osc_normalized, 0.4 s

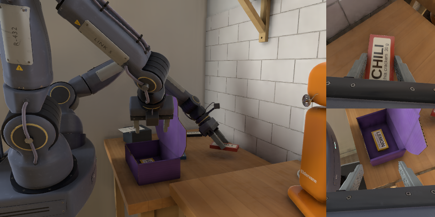R 350 -124 217, 10 66 -74, 99 -15 0, 70. L 709 116 56, 53 -43 -73, -63 -78 0, 53. Base. Camera 228 -796 403, 22 96 -19, 97 -23 -1

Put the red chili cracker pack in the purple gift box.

[0.000, 0.000, 0.000, 0.000, 0.000, 0.000, -0.28, -0.206, 0.144, 0.510, -0.007, 0.006, -0.147, 0.13, 0.000, 0.000, 0.000]
